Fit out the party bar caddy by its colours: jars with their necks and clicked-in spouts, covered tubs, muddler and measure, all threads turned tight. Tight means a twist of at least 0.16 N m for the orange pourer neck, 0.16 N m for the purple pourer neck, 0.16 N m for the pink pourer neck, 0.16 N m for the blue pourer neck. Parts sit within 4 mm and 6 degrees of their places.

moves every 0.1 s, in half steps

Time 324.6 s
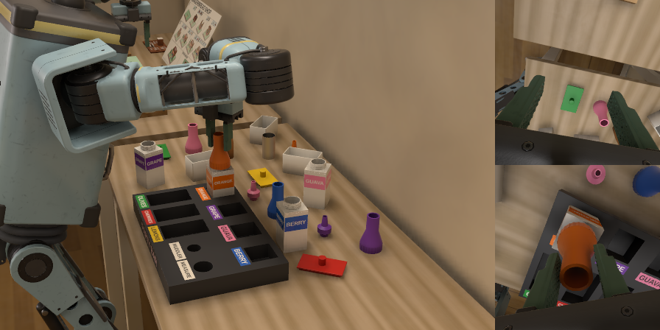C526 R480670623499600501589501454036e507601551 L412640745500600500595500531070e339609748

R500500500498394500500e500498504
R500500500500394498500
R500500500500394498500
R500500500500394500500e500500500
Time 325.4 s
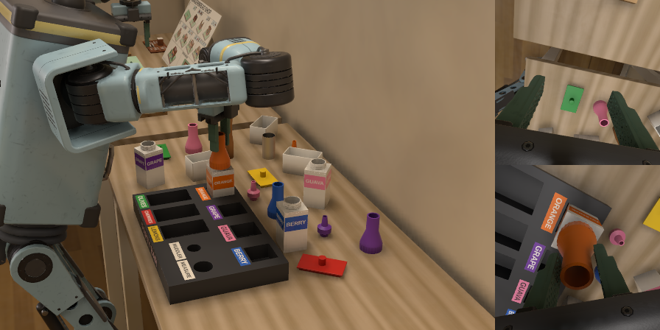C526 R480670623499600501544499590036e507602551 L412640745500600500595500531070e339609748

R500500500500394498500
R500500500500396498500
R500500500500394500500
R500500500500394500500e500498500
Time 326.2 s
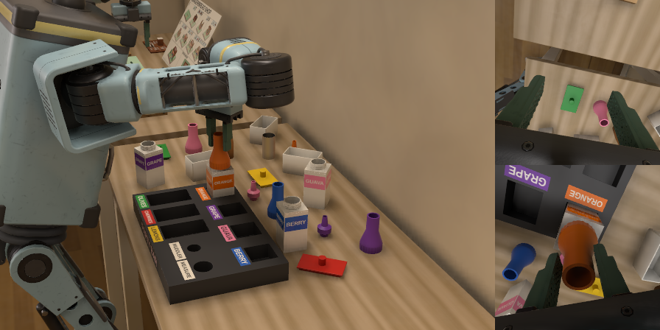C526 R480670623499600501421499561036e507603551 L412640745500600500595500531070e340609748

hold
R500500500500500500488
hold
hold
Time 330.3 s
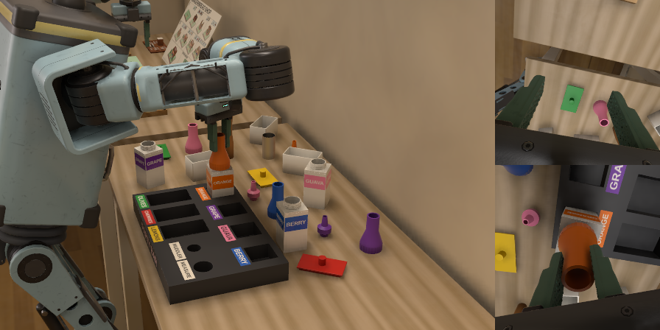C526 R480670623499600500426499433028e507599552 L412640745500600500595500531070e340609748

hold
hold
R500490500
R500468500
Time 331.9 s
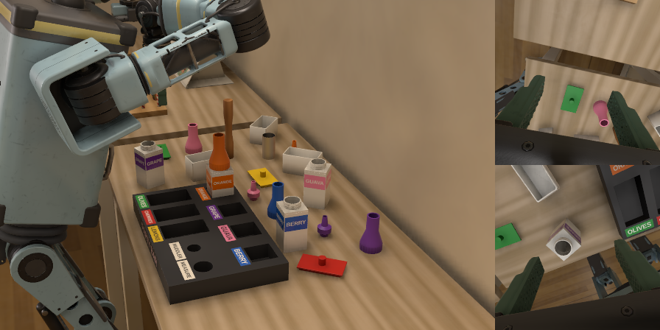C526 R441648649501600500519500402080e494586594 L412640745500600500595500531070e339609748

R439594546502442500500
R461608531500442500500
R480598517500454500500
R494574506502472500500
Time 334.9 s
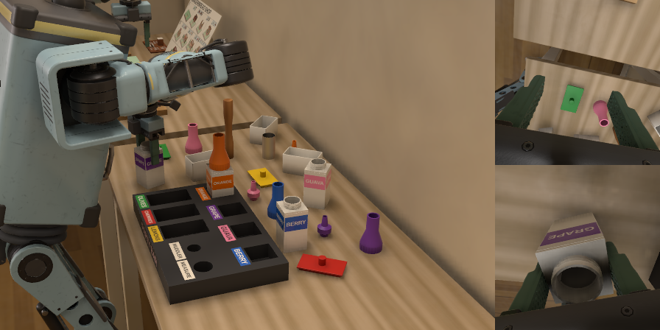C526 R431693657500600500562500421056e488613611 L412640745500600500595500531070e339609748

R500480500
R502456500
R510426492500502500500
R519406479498504500500
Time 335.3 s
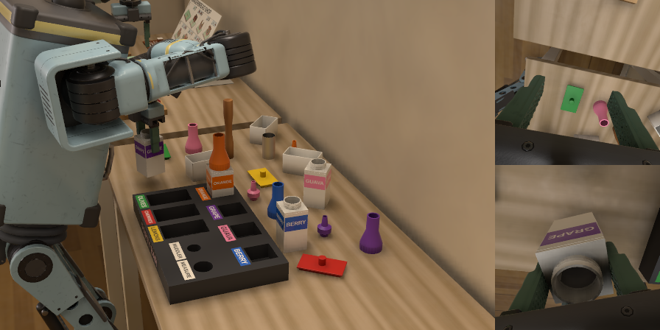C526 R432681655500600500561500421056e489607609 L412640745500600500595500531070e339609748

R535400463500506500500
R549406449500508500500
R558412438498510500500
R562418434498510500500e535448403
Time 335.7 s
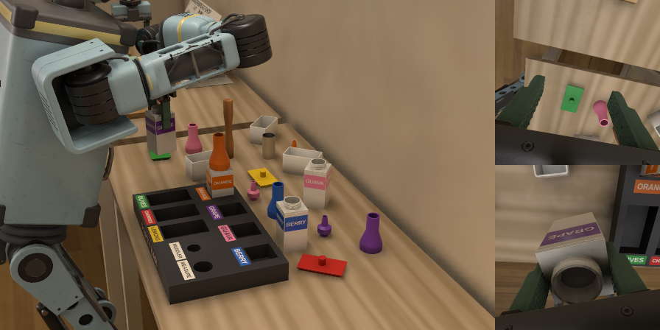C526 R443661644500600500556500417056e497595594 L413640745500600500595500531070e339609748

R566424432500510500500e531454393
R568426430498510500500e527464387
R570432426498510500500e519474383
R572440424498510500500e513482378
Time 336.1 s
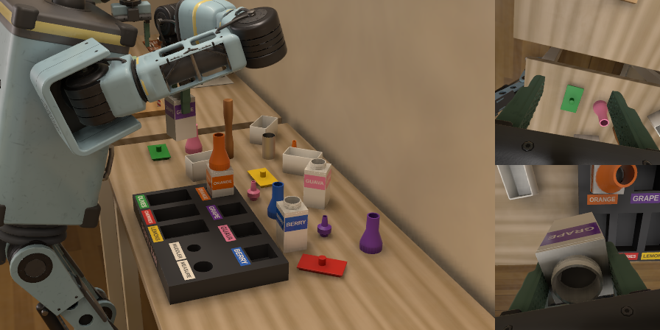C526 R458645629500600500549500413056e503587570 L412640745500600500595500531070e339609748

R576452420498510500500e506494372
R580464416498510500500e498506372
R584482414500510500500e490520370
R584506414500510500500e484536374
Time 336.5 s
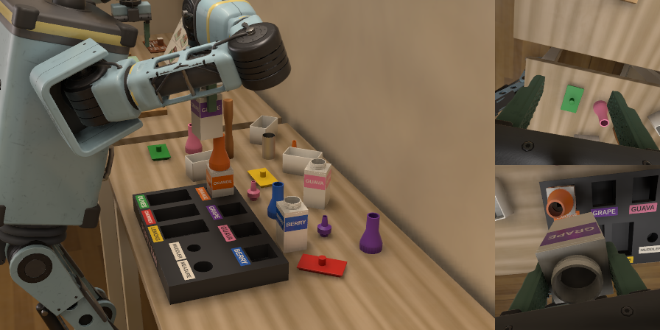C526 R476639611500600501543501410056e503588541 L412640745500600500595500531070e340609748

R578536420498510500500e481546392
R564566432498510500500e480550415
R541594461498510500500e491552450
R518612485500508498500e500550484
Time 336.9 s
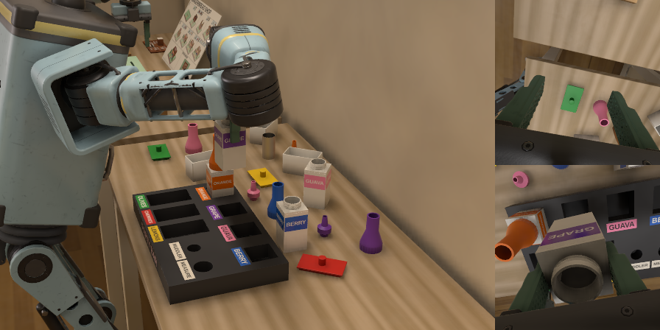C526 R487656599499600500536500407056e499599523 L412640744500600500595500531070e339609748

R504618498500508498500
R500608500500508500500
R500584500500506500500
R500554500
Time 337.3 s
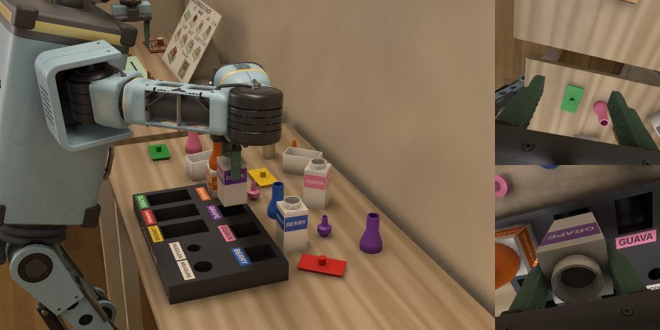C526 R487676598500600500531500405056e500609523 L413640745500600500595500531070e339609748

R498526500
R500508500
R500500500
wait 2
R498502504
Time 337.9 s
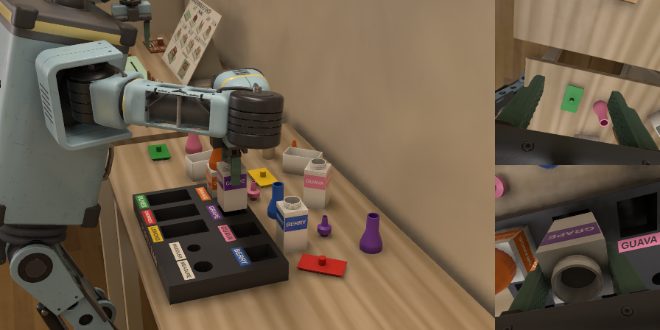C526 R487679598500600500531500405056e500611524 L413640745500600500595500531070e339609748

R498506508
R500510506
R500510502
R500510500
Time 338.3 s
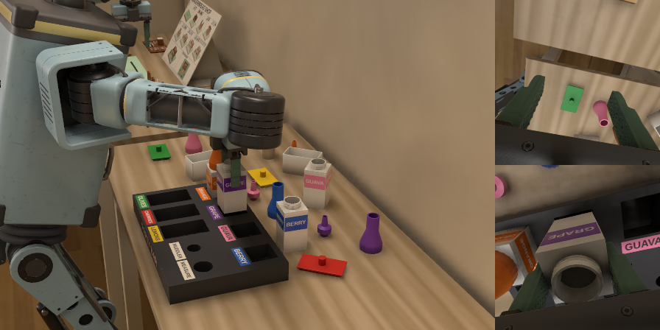C526 R487680599500600500531500405056e501612525 L413640745500600500595500531070e339609748

R500510500
R500510500
R500510500
R500512500
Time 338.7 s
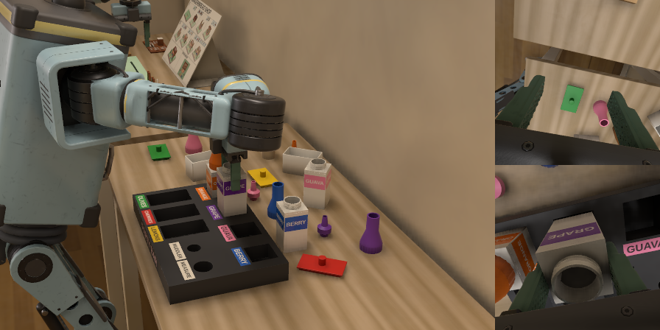C526 R487683599500600500531500405056e501613525 L412640745500600500595500531070e339609748

R500510500
R500506500
hold
hold
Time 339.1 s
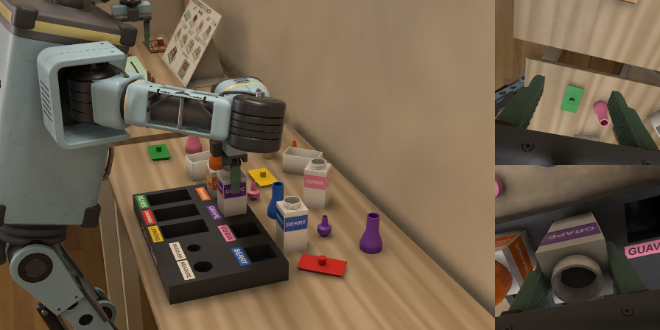C526 R487684599500600500531500405056e501614525 L412640745500600500595500531070e339609748

hold
R500512500
R500526500e502506504
R500532500
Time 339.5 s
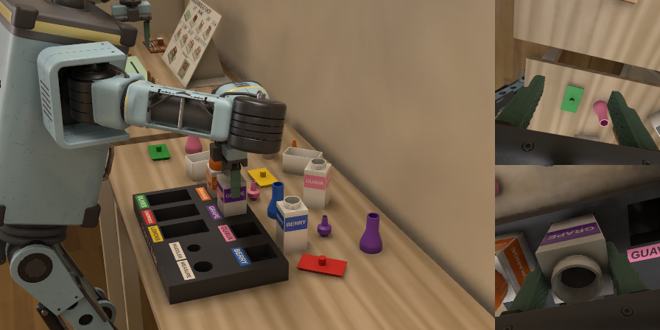C526 R487687599500600500531500405056e501615526 L412640745500600500595500531070e339609748

R500528500
R500516500
R500506500500500500515
hold
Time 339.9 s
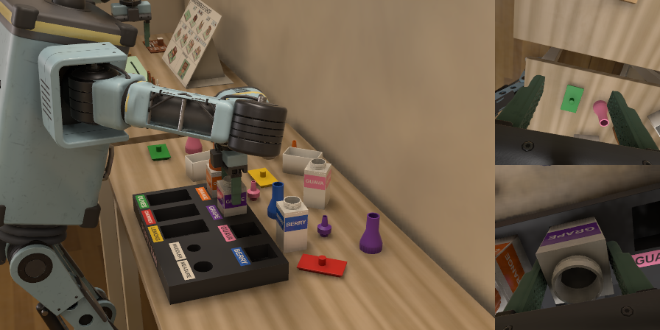C526 R487691600500600500531500405070e502616526 L412640745500600500595500531070e339609748

hold
hold
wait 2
R500482500
R500458500
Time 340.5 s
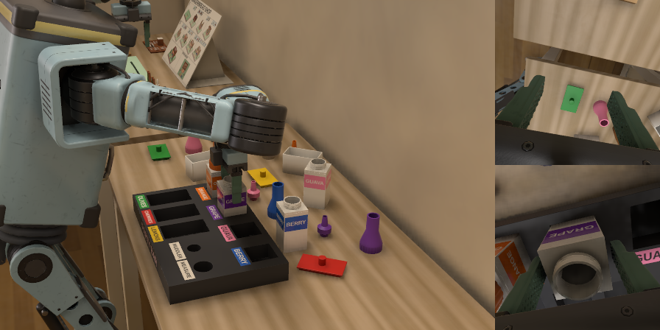C526 R487688599500600500531500405071e501616526 L413640745500600500595500531070e339609748

R502430498
R506408494e493454482
R520398485e487450472
R537404475500502502509e479458463
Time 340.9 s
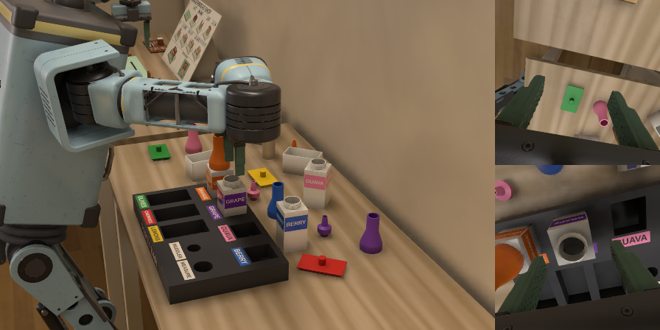C526 R490669597500600500531500405071e500607522 L412640745500600500595500531070e339609748

R563440456500504502500
R584478442
R594504433500502500500
R596512435500504500500
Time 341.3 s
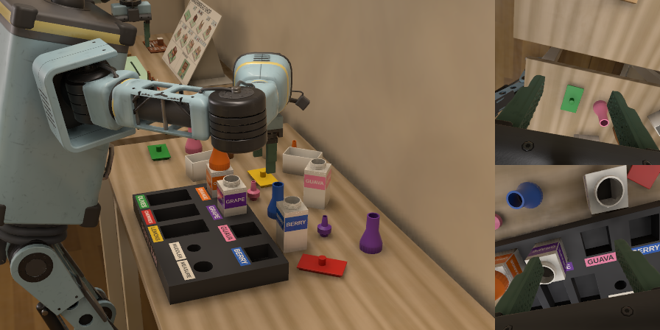C526 R509664585499600501529501404080e493606510 L413640745500600500595500531070e339609748

R584530442
R571548452
R541552471498502498500
R518542489
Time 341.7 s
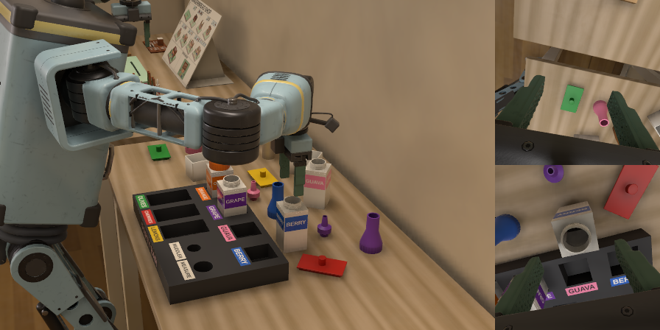C526 R521673576499600500527500404080e490610506 L413640745500600500595500531070e339609748

R504524500
hold
hold
hold
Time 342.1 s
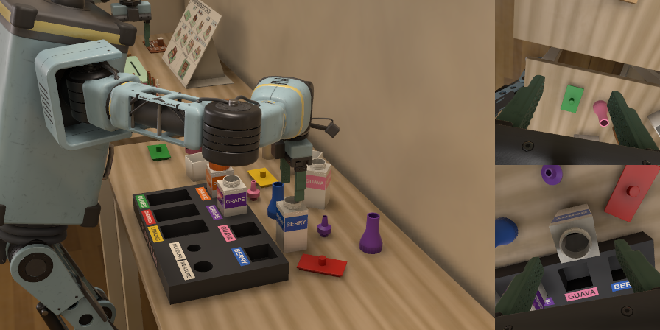C526 R521675576500600500527500404080e490610506 L412640745500600500595500531070e339609748

R500520504
R502540506e506504506
R502562504e508510510
R502572502e506520508
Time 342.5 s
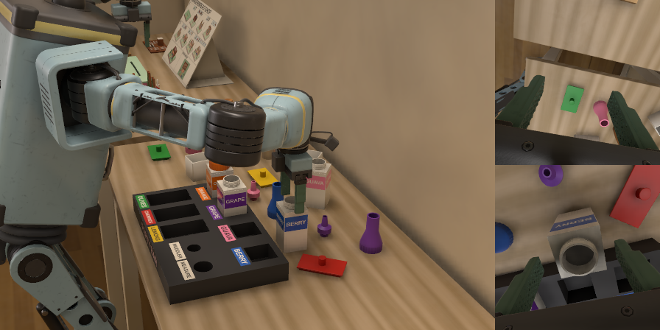C526 R522685577500600500527500404080e492612508 L412640745500600500595500531070e340609748

R500562500e504518506
R498542500e504512506
R500518500e502504502
R500506500
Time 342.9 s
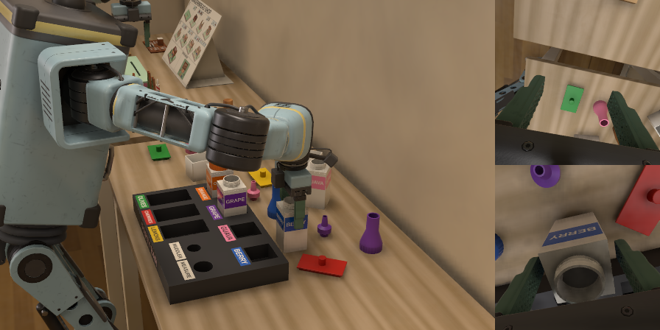C526 R521693577500600500527500404080e493615510 L412640745500600500595500531070e340609748

hold
R500500500502500500472
hold
hold
